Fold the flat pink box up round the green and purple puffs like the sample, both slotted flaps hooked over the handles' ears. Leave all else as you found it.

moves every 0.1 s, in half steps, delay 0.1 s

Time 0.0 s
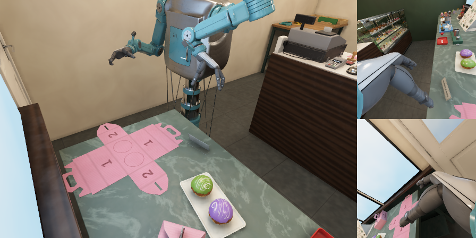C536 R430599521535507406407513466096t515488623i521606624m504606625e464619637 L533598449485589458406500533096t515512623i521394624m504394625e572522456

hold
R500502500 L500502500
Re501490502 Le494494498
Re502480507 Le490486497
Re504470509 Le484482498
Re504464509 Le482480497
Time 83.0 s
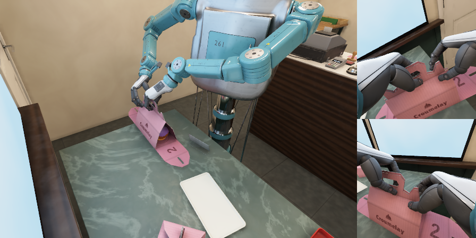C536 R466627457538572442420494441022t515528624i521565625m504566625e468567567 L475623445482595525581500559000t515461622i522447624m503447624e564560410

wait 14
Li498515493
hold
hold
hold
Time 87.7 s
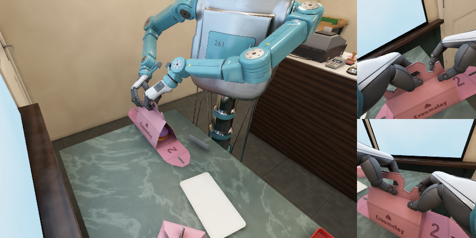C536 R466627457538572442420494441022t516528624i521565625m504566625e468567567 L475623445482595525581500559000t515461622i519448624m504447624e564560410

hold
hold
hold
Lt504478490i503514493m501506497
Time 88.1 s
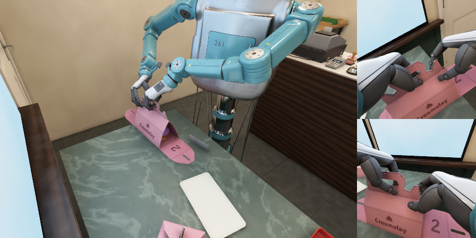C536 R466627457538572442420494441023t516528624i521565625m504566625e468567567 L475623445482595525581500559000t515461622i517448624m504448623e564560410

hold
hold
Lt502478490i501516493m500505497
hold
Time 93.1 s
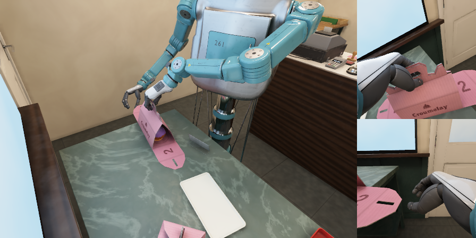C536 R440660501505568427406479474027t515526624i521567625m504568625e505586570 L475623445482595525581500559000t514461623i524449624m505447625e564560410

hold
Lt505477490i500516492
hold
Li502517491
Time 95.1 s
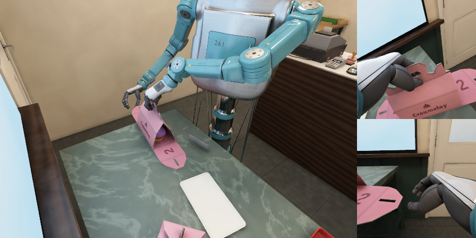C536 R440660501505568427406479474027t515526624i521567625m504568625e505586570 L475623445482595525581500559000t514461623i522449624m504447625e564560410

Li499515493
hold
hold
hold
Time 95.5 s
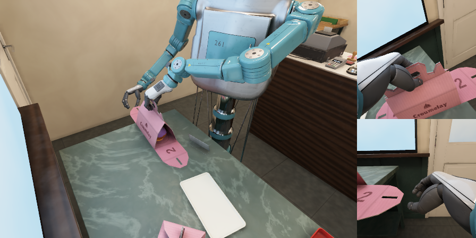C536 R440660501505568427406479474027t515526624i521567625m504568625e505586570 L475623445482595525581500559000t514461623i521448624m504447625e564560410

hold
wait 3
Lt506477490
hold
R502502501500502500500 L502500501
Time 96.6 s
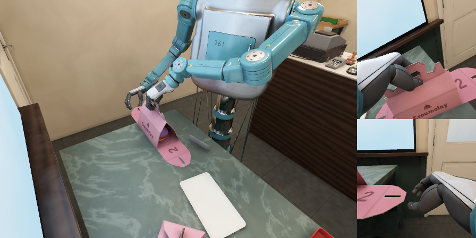C536 R446662500501568427405479479027t515526624i521567625m504568625e513588568 L476624446480595523581502559000t515461623i521448624m504447625e566563410

R536508467 L503532505491500504500t501494498i500504498m500503499e507534519
R525502463 L500538506491500504500t500501500i500499500m500499500e507536521
R511484476499500489500 L498538506490500506500t500502500e507536521
R500468492500500477500 L500538506490500506500t500502500i500498500m500498500e508536523
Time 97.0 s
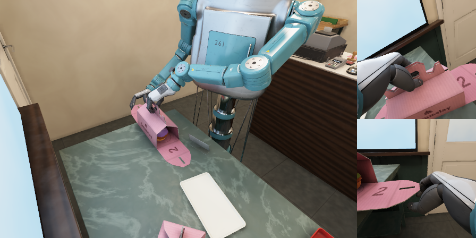C536 R451661493501568427403482482027t515526624i521568625m504568625e518590567 L476629447476596516580510559002t514463623i521446625m504446624e567569414

R496456499499500473500 L500534506491500504500t500501500m500497501e508532523
R499452498499500475500 L500534506493500504500e509530521
R505450491499498481500 Lt500502500e506522514
R506448485 L501514504t501502502i500498501m500499501
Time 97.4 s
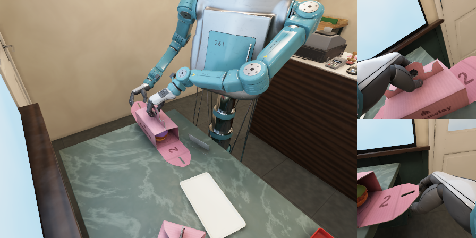C536 R452652493513567427402499482027t514526624i521568625m504568625e507579577 L476634447473596511580515558003t514462622i521444625m504444625e569574417

R509450482497498495500 Lt501501502
R510452478494496498500t501500501
R511454476490492497500 Lt501503501i500501500
R512454472488490497500 L499508502t502494498i500508497m500504498
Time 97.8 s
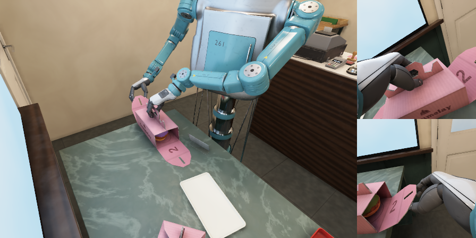C536 R454641488517564425402500478027t515526625i521568625m504568625e504574580 L476634447473596511580516558003t514460623i521442626m504443625e569575417

R513458468488490497500t501500500 Lt503484493i499515494m501508496
R516462467490488497500 L499508502t504476488i499519491m501511495
R517468468490488497500 Lt504477489i499517492
R514474471492490498500 Lm500509496
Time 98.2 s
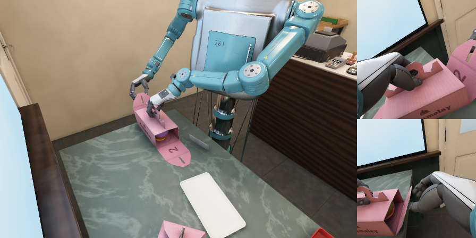C536 R458633481524558422404500470027t515526625i521568625m504568625e499571581 L476634447473596511580516558000t514458622i520446624m505445624e569575417

R507486481494494498500
Rt501499500
hold
hold
R506494487498492499500 L503508503497500503500
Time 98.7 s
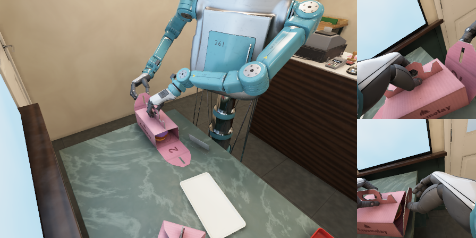C536 R459631479527556421405500468027t515525625i521568625m504568625e497571581 L476634447473596511580516558000t514458622i519445624m504445624e569575417

R512488472496482499500 L507508504496500507500e513520506
R517486463496478499500 L509510505495500509500e519528507
R518488459496476499500 L509510505495500509500e520528510
R519490462498478499500 L509510507493500509500e520528512
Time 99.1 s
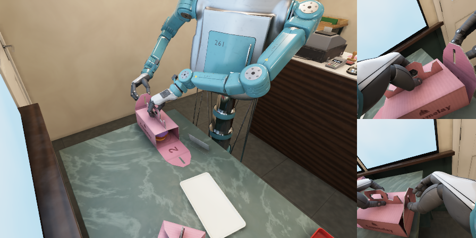C536 R462628473537554424410500457028t515525625i521568625m504568625e487569578 L477634448468594508579522557000t514458622i519445624m504444624e572579418

R515494469500484500500t501500499 L507510504493500509500e518526511
R509496482500490500500t500501500 L505510504
Ri500501501
R500500500
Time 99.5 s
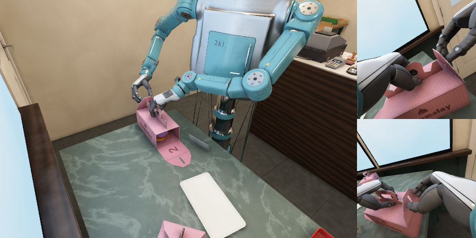C536 R465627468544553428415500447027t516525624i521567625m504568625e481568576 L478635448464593505578528556000t514457622i519445625m504444625e574582420

Lt503480490
Ri501501500
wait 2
R501502498
hold
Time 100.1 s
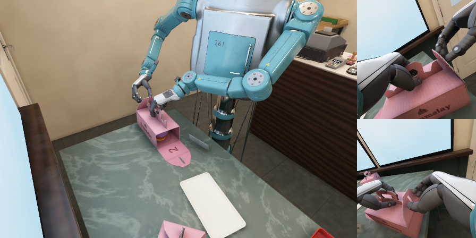C536 R465627468545553428415500447027t516526625i522568625m504568625e481568576 L478635448463593505578528556000t514457622i519445625m504444625e575582420

hold
hold
R506502487509500505500
R513502475518500509500i499500500
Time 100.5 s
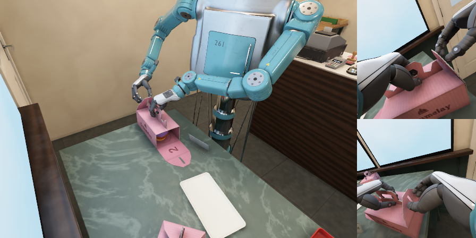C536 R465627468544554428415500447027t516526625i522568625m504568625e481568575 L478635448463593505578528556000t514457622i519445625m504444625e575582420

R517504468525500515500
R517506469526500518500e464502473
R516510473527500516500e463504469
R513512477523500513500e469510469
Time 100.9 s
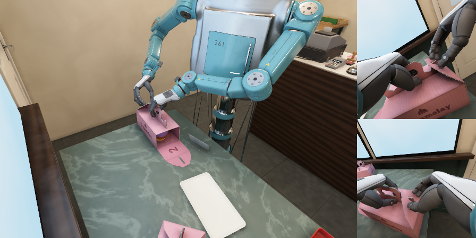C536 R468629462537570439415500448027t515526625i521568625m504567625e474569570 L478635448463593505578528556000t514457622i519445625m504444625e575582420

R511514482516500509500e482514474
R510514486511498505500 Lt502480491m501510495
R508512492m500503502
hold
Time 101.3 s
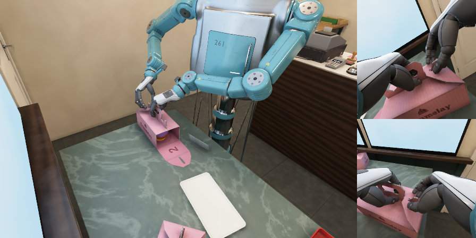C536 R470631459532579447415499448025t515526625i521568625m504565623e471570566 L478635448464593504578528556000t514457622i519445625m504444625e575582420

R507512498501500498500t500499500m500505504
Rm500506505
hold
Rm500507505 L500504500t501490496i501509497m500505498
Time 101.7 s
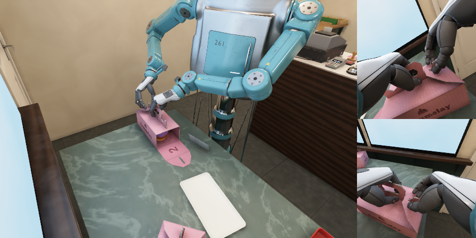C536 R470631459531579447415499448026t515526624i521568625m504565623e471571566 L478635448463593504578528556000t514457622i519445625m505444625e575582420

Rm499508505 L500502500t500501500i500501500m500501500e505510504
Rm499509505 L503498497504500499500i500499500m500499500e511512499
Rm499510506 L505490491509502496500t500502500i499499500m500498500e515506490
R505502495504500499500 L507480481516506494500t500502500i499498499m500498499e523500477
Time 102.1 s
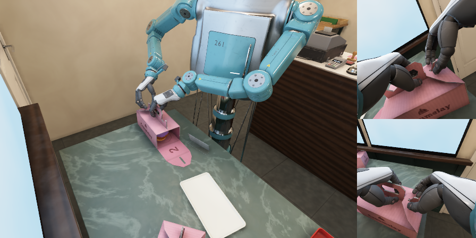C536 R470631459531579447415499448026t515525624i521568625m504565624e471571566 L479634448465593508579525557002t514459622i519443625m505442625e576583419

R507486491510500503500m499511506 L511472474521508493500t500502500i500498500m500498500e530496467
R512478479513500506500 L517468463527510493500t501510501i501491500m500492500e533488455
R520482464516500509500m500503500 L522464452531510494500t501511502i501491500m500492500
R527490456518500509500m501495497 L532468436530506498500t501510502i502493500m499494500
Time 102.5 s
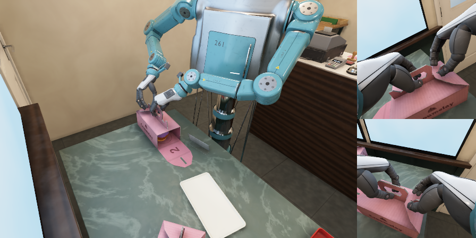C536 R472627455527585455415499448031t515525624i521568625m503575629e468573561 L482627441470592527583511555016t514467623i519436625m505436625e583581410

R531498450516500509500m501493496 L545484421522500504500i502498500
R530504452514500508500 L554500411514494510500
R526510458510500507500 L557510410510490515500t501502500e589502465
R523516463507500504500 L555516409508490517500
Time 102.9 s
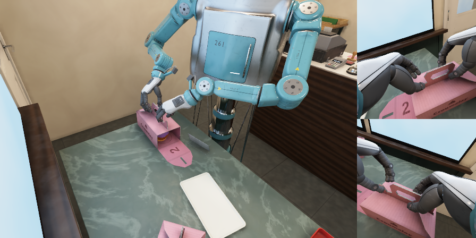C536 R479629445521591464415500448028t515525624i521568625m504569626e471586548 L494626422462585537580510559024t515473624i521433625m504434625e600579400

R519522468 L555518409506490514500
R516524471t500505500i500495500m500494500 L555522409506488514500
R515522475 L555530414508488517500
R511514482t500505500i500495500m500494500 L555534414506488516500
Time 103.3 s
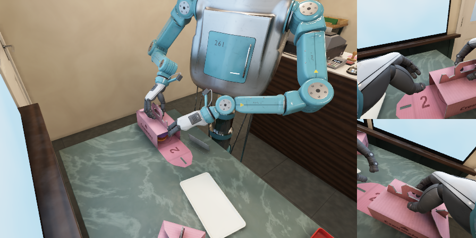C536 R482633439521591465415500448021t515528625i521565625m504564626e476593541 L504630405451579538574515565025t515473624i521433625m504434625e616580398

R504508493t500505500i500495500m500494500 L555538416506488516500
Rt500504500i500495500m500494500 L552542417506488514500
Rt500505500i500495500m500495500 L551546421506488514500
Rt500505500i500495500m500494500 L539552436505490512500
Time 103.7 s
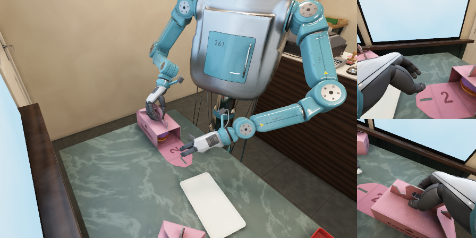C536 R483633438521591465415500448010t516533625i521559625m504558626e477594540 L515638387440571536567520572025t515473624i521433625m504434625e625581399

Rt500505500i500495500m500495500 L522564465504494509500
Rt500505500i500494500m500495500 L507566490
Rt499500500i500494500m500496500 L500554500
R500502500t500504498i500498499m500499499 L497536503
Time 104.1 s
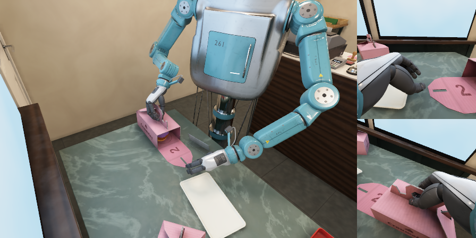C536 R483633438521591465415500448002t515536625i521553626m504553626e477594540 L518651383436568536564522574025t515473624i521433625m504434625e621585403

Rt500506498i500498498
Ri500499498 L500504500
Rt500507498i500497498m500497499
Rt500506499i500497499
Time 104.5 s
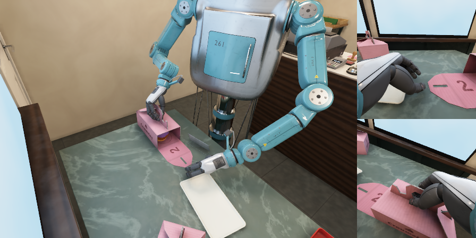C536 R483634438521591465415500448001t515538624i521553625m504554625e477594540 L518653383436568536564522574025t515473624i521433625m504434625e619586403

R499500502
R496496505495500496500
R493490510491500493500e485480523
R492484512490500493500
R493482510490500493500
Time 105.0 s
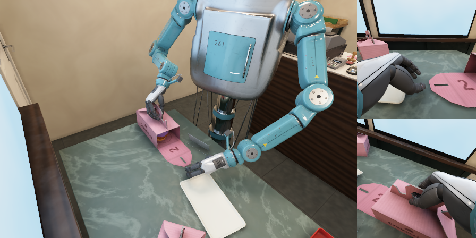C536 R482632440524589462415500448001t515538625i521553626m504553626e475591544 L518653383436568536564522574025t515473624i521433625m504434625e619586404

R496488505493500496500
Rt501506498
Rt501507498i500496499m500496499
hold
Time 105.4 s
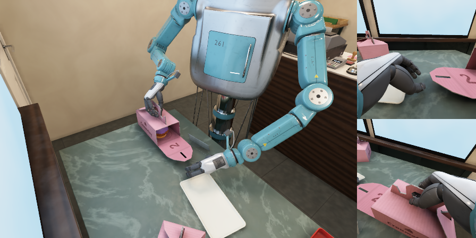C536 R481630441526587458415500448000t515538625i521553626m504553626e474589546 L517653383436568536564521574025t515473624i521433625m504434625e619586404

hold
Ri499496498
hold
hold
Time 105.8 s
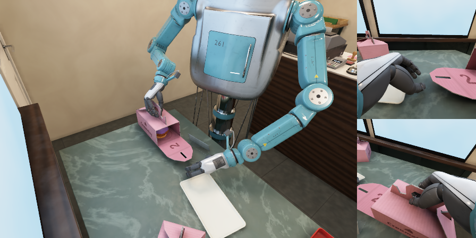C536 R481630441526587458415500448000t515538625i521553625m504553626e474589546 L517653383436568536564521574025t515473624i521433625m504434625e619586404

hold
hold
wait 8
L495502511
L489504524
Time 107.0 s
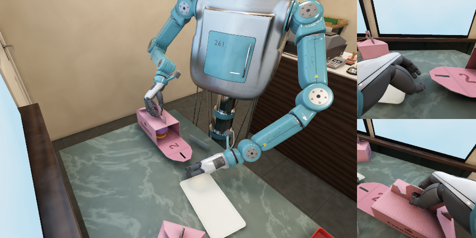C536 R481630441526587458415500448000t515538625i521553625m504553626e474589546 L517653384436568536564521574025t515473624i521433625m504434625e619587404

L482504534500502500500
L480502536
R502504499502500501500 L480502534
R505508495505500504500 L481500530502500499500
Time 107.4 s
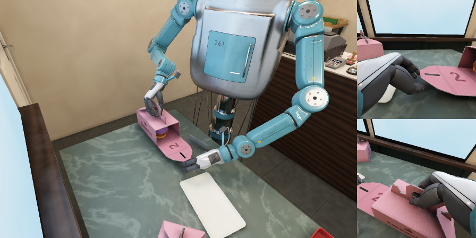C536 R482631440526587459415500448000t515538625i521553625m504553626e474590545 L513654391436568536564521573025t515473624i521433625m504434625e618590408

R508510494507500504500 L487498517512500493500
R505510495507500504500 L495498505523500486500
R505512495507500504500 L498494499525500484500
R505512495507500504500 L498490499520500487500
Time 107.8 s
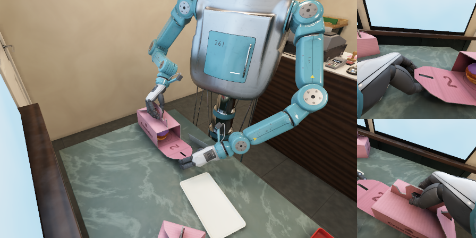C536 R483633439522590464415500448000t515537625i521553625m504553626e476592542 L511653394442567546566505575025t515473624i521433625m504434625e615585402

R505506497 L497480503513500491500
L496472507
L492466512502502501500
L492464514501502502500
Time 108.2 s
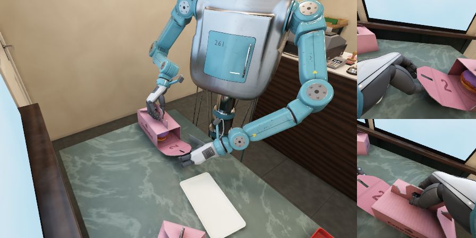C536 R483633439522591465415500448000t515537625i521552625m504552626e476593541 L511648395444567549566500575025t515473624i521433625m504434625e615580398

L489464516503504503500
R502504501 L488462520505506505500
L486460521506508508500t500499501
Ri500498499m500496498 L485462525508510508500
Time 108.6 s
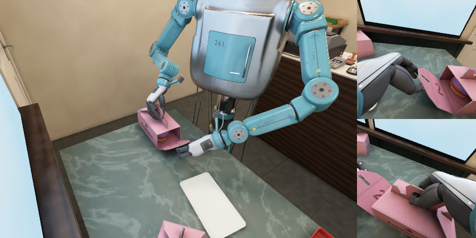C536 R483633439522591465415500448000t515537625i521552625m504552626e476593541 L508639399443563553569500573025t515473624i521433625m504434625e616577396

L482464526507510506500
L481466530507510506500
L482472528507510506500
L483476524505510505500
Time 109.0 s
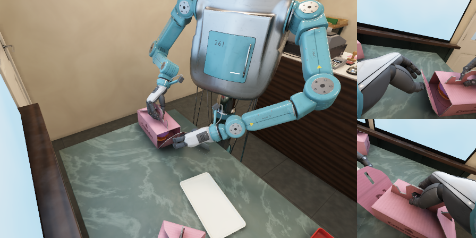C536 R483633439522591465415500448000t515537625i521553625m504552625e477593541 L504632405445558560574500568024t515473625i521433625m504434625e613573393

L489486516503506503500
Lt500501499
hold
hold
